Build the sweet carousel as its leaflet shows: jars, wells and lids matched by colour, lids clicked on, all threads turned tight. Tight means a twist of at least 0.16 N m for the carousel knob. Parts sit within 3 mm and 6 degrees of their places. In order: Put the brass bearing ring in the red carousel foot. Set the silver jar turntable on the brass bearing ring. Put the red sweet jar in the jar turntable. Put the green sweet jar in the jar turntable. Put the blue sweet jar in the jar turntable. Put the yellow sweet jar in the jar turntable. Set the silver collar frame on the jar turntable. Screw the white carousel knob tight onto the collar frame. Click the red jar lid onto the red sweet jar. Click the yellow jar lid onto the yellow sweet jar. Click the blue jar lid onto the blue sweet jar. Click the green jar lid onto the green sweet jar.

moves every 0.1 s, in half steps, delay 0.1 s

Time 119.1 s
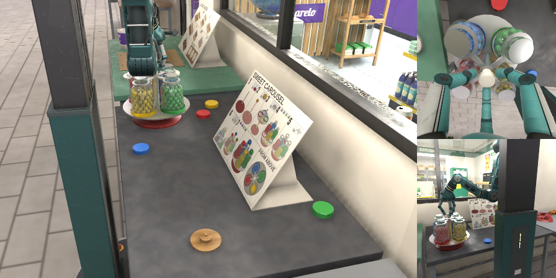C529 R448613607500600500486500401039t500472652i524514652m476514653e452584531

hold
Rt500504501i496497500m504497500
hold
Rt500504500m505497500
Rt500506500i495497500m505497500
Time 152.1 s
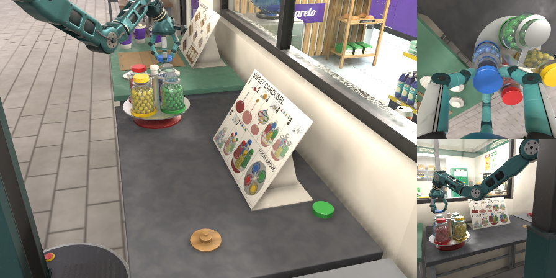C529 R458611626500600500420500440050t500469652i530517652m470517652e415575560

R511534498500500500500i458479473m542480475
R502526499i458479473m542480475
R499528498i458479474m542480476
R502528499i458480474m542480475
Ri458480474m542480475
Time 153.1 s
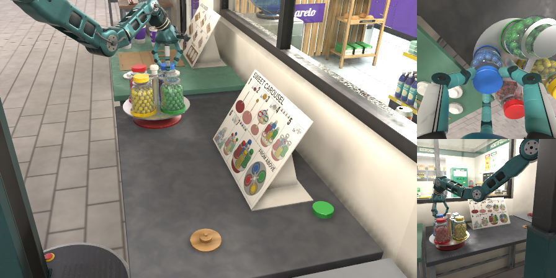C529 R460618625500600500420500440050t500469652i530517652m470518652e415577559

R500490500i458480474m542480475
Ri458480474m542480475
Ri458480474m542480475
Ri458480474m542480475
Ri458480474m542480475
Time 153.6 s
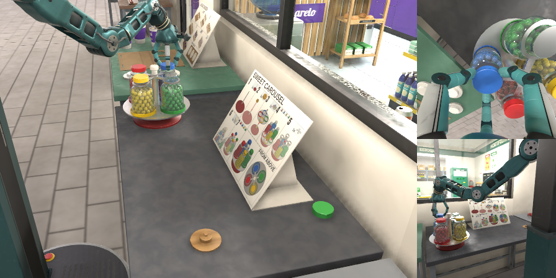C529 R460617625500600500420500440050t500469652i530517652m470518652e415577559

Rt500530485i458480473m542480475
Rt500524490i466484483m533484484
R500498500t500508497i487494496m512494496
R500502500t500499500i500500501m500500501
R499502498t500499500i501500500m499500500
R501496497500502500500t500499500i501501500m499501500
R504472495500504500500t500499499i501501499m499501499
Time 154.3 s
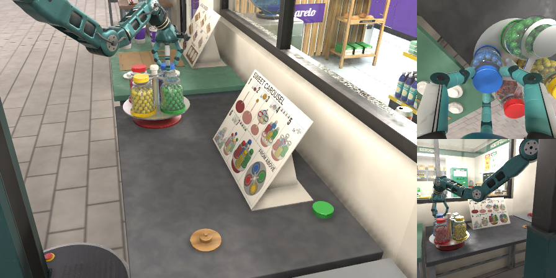C529 R459617625500600500420500440055t500467652i532518653m467519653e415577559

R510444490498508501500t500494500i504502500m496502500
R520432476498520501500t500487500i509505500m490506499
R529434465498532504500t500484501i512507500m488507500
R536442458498538504500i509505500m492505500
R539446458498538504500
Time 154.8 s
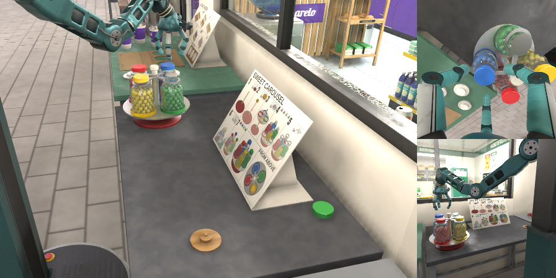C529 R464603620498600500411498455079t500453652i541524652m457525652e418573560

R541454457496538505500
R542460459498538504500t500499500
R543470456498538504500
R543480453498538504500
R546484454499538506500
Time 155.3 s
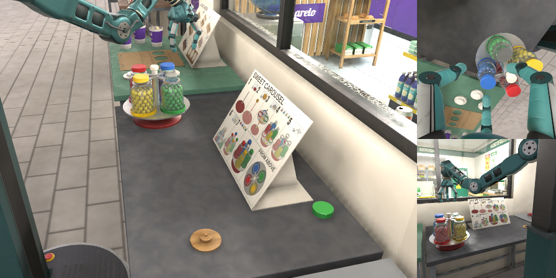C529 R475593609495600500401495488085t500449653i544525652m456526652e426567560

R546484454501540504500
R545484452499538503500
R545484452499538503500
R545484452501538504500
R545482452501538504500
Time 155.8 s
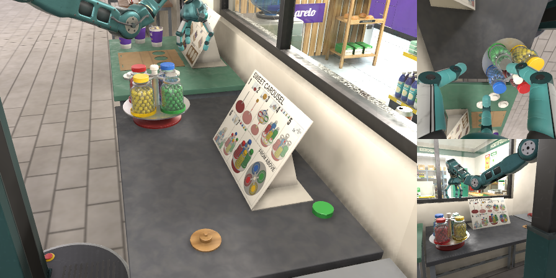C529 R487589597491600502403491522085t500449653i544525652m456526652e434562557

R538486457499532503500
R529490468499524503500
R515494483500514500500
R505496494
R500500500
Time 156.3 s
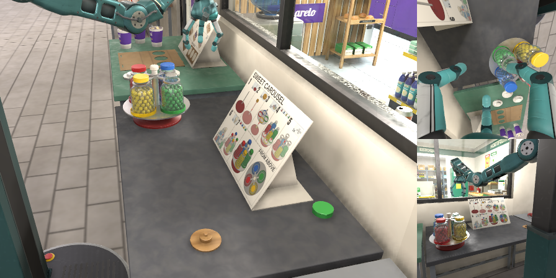C529 R495586589490599505410489543085t500449653i544525652m456526652e441557554

hold
B500500499
B500500492
B500500479
B500500464
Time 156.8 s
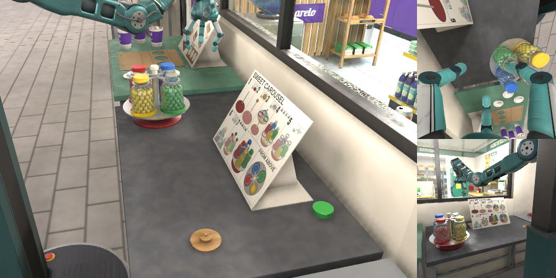C529 R496586588490599505411489544085t500449653i544525652m456526652e441557553

R502500496 B500500450
B500500438
B500500429
R501498497 B500500424
B500500423
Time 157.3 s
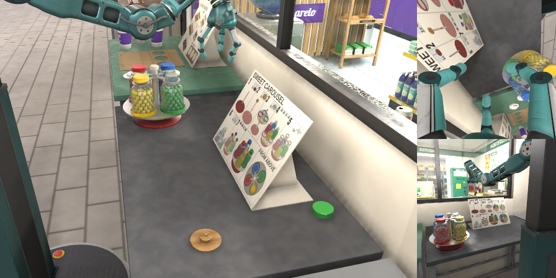C529 R512586559491599507422489561085t500449653i544525652m456526652e451557538

B500500424
B500500430
R500500500 B500500438
B500500448
R499500503 B500500461
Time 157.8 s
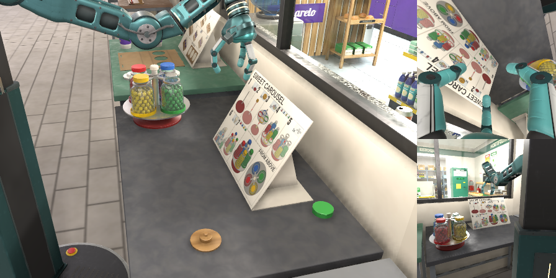C529 R523586519493599509439489579085t500449653i544525652m456526652e459557514

B500500477
B501500490
R499500506 B509500494
B521500488
B536499479
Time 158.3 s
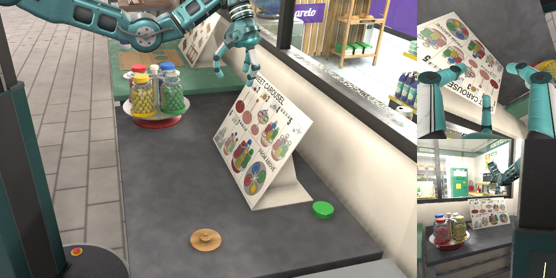C529 R525586509495599509445489583085t500449653i544525652m456526652e461557506

R510508490 B547499471
B556498467
R507504493 B562498463
B566498461
B565498462
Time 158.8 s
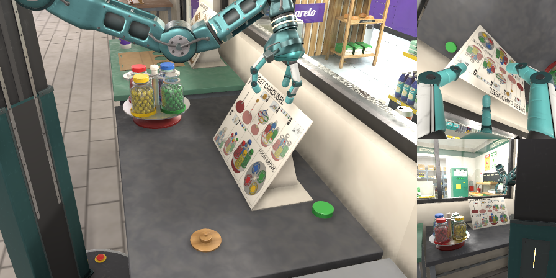C529 R551586480495599510455489588085t500449653i544525652m456526652e484557487

B561498463
B554498466
B545499473
R495496503500500500500 B533499481
B519500489
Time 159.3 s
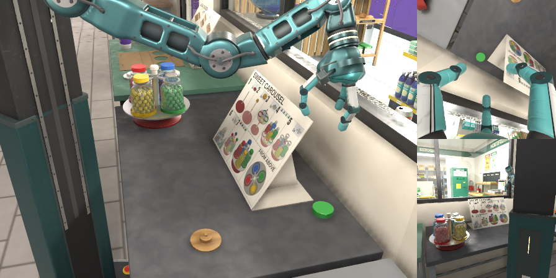C529 R575587447496599511465488593085t500449653i544525652m456526652e510557461

hold
hold
hold
R498500501
hold
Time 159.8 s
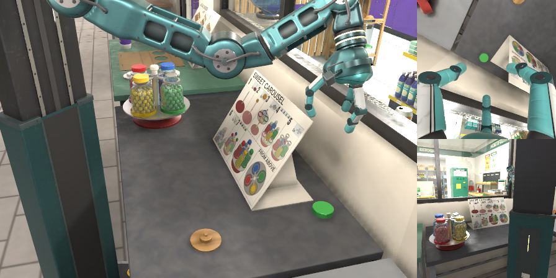C529 R576586445496599510466489594085t500449653i544525652m456526652e514556457

hold
hold
hold
hold
R500506500e500508500
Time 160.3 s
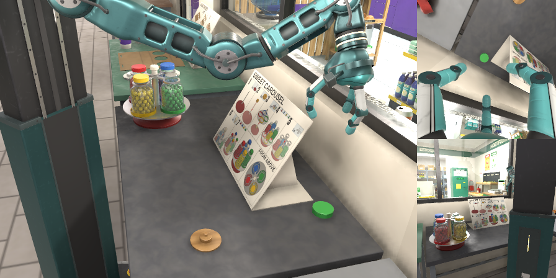C529 R576586445496599511467489594085t500449653i544525652m456526652e514557457

R502522499e500522500
R502540499e500538500
R500550500e498548501
R498560501e497554499
R498552501e497550499
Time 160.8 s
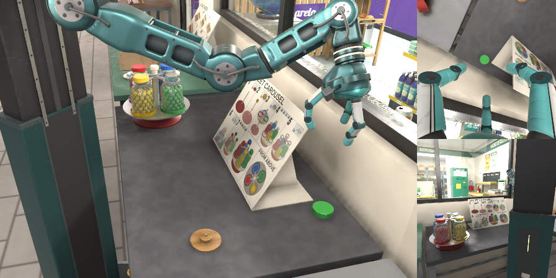C529 R576595445496599511467489594085t500449653i544525652m456526652e513563457

R500546500e500544500
R502540499e500542500
R500542500e500544500
R500542500e500544500
R500538500e502540499
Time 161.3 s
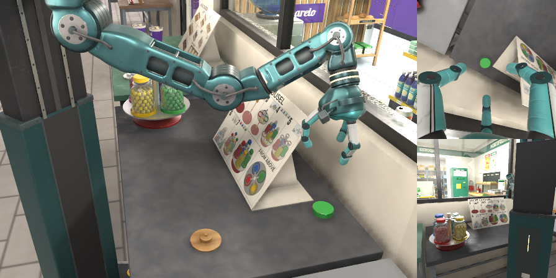C529 R576607445496599511467489594085t500449653i544525652m456526652e513575457

R500524500e503530501
hold
hold
hold
hold
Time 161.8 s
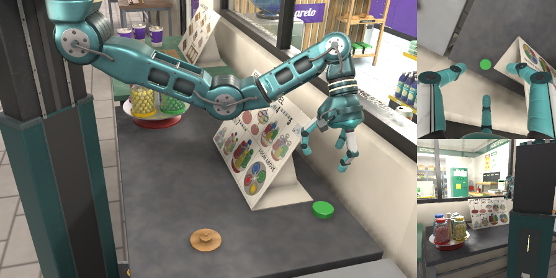C529 R576611445496599511467489594085t500449653i544525652m456526652e514581457

hold
R499504498
R499516498e500516500
R500534500e500534500
R500548500e500546500
R500552500e498548501
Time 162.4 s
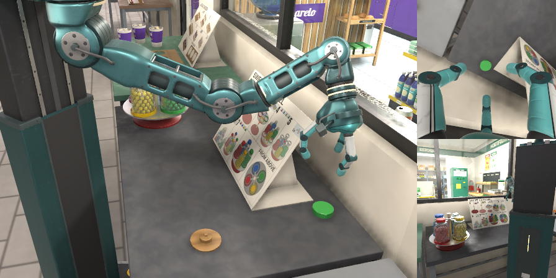C529 R576615445496599511467489594085t500449653i544525652m456526652e513585457

R500550500e497546499
R500542500e500542500
R500526500e504534499
R500510500
hold
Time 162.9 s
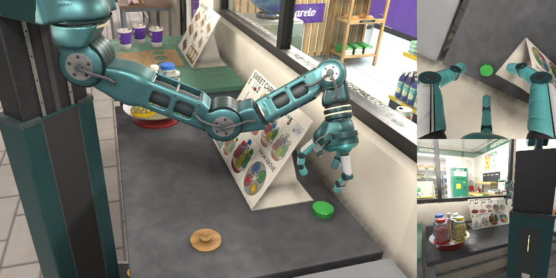C529 R576626445496599511467489594085t500449653i544525652m456526652e513596457

hold
hold
hold
R497512475504512502500
R494522449508522502500
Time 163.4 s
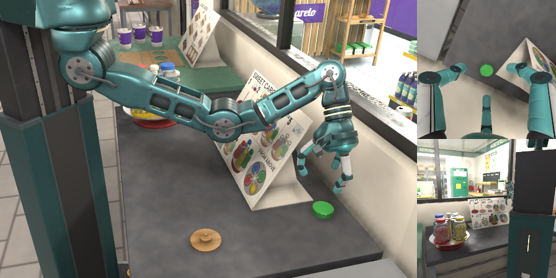C529 R576626445496599511467489594085t500449653i544525652m456526652e514597457

R491528431511530502500
R488530426513534501500
R486532427513536501500
R484532428513536501500
R483528429513534501500
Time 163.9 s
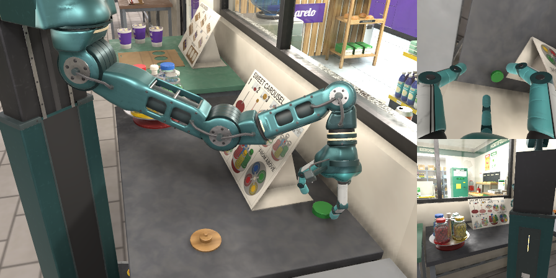C529 R574633429499598521492479597085t500449653i544525652m456526652e513596445

R482524432512534499500
R483520441511530498500
R486516456509522499500
R492508474504512499500
hold
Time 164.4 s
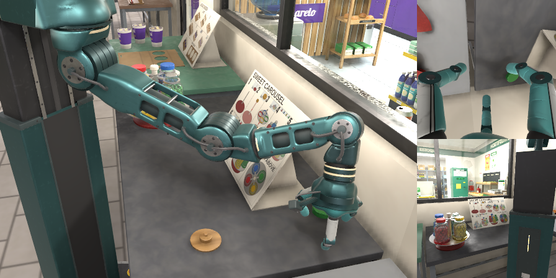C529 R570639413506595530518469593085t500449653i544525652m456526652e510595434

hold
hold
R498496501
R500482500e501482502
R500466500e500464500
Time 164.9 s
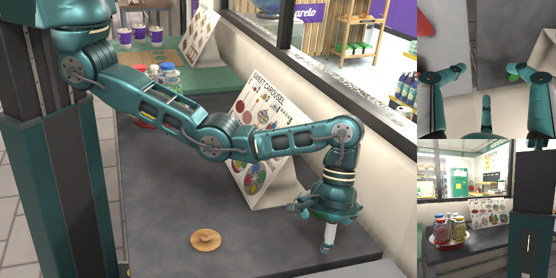C529 R570639412507595531520469593085t500449653i544525652m456526652e510595433

R500450500e500452500
R498448501e500452500
R500450500e500452500
R500458500e500456500
R500476500e498468501
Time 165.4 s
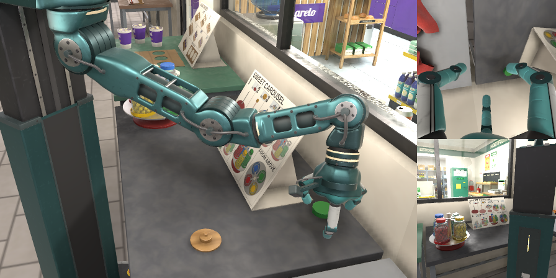C529 R570627412507595531520469593085t500449653i544525652m456526652e510584433

hold
hold
hold
hold
hold
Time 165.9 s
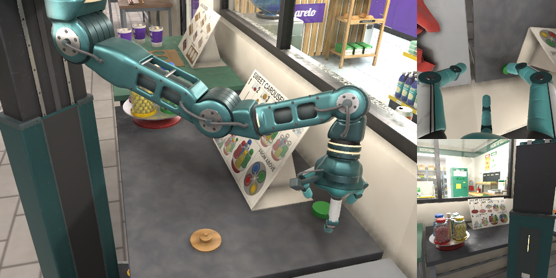C529 R570625412507595531520469593085t500449653i544525652m456526652e510580433

B500500505
B500500519
R501500502 B500500538
B500500553
R502500506 B500500558
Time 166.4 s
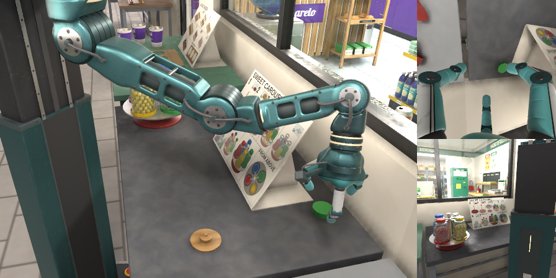C529 R574624423505595531513468594085t500449653i544525652m456526652e511580437

B500500554
B500500541
B500500521
R499500496
R498500494
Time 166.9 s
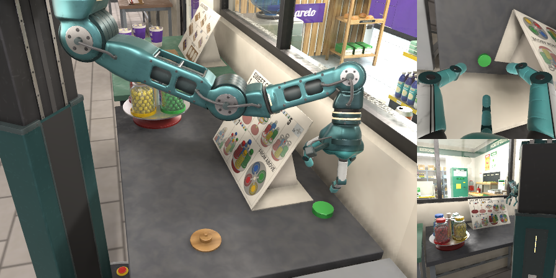C529 R579624446500595531500469595085t500449653i544525652m456526652e516580453

R499498496
hold
hold
hold
R500512493502512499500
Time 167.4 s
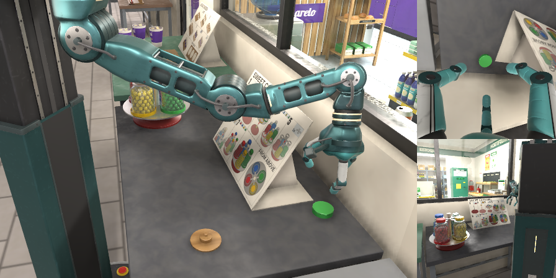C529 R579624445500595531500469595085t500449653i544525652m456526652e515580453

R501526487503526501500
R500534483503536501500
R501534484504538499500
R500536483504540499500
R500536483503540498500
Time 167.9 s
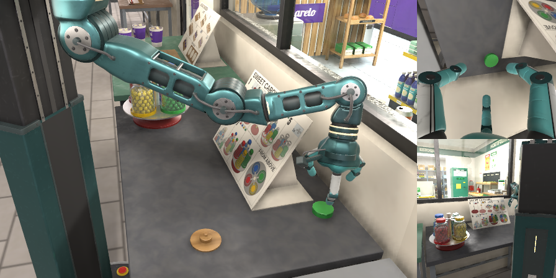C529 R580631442509594533524466591085t500449653i544525652m456526652e515581450

R500534483502540499500
R501532484502538499500
R503530486503538498500
R501530487503540498500
R499528488503540498500
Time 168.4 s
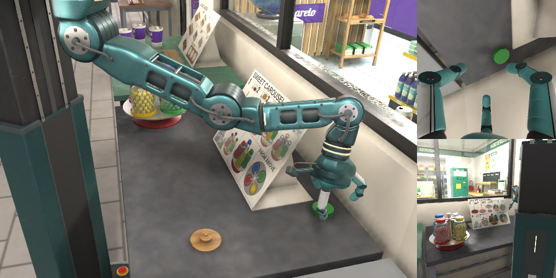C529 R580640438521593530554463576085t500449653i544525652m456526652e513583448

R499526488502538499500
R502524489502538499500
R502524489502540499500
R500522490501540497500
R500520493501540497500
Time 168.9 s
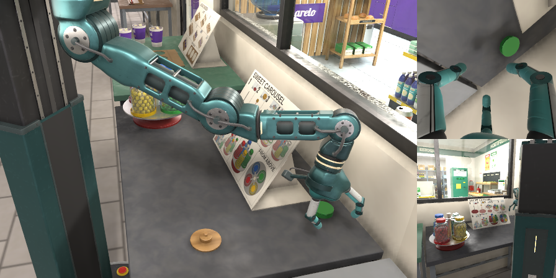C529 R581647435532592522576461552085t500449653i544525652m456526652e512585446

R501518494502540499500
R503514493502538499500
R501512494502538499500
R501512497500540500500
R502510499500540500500
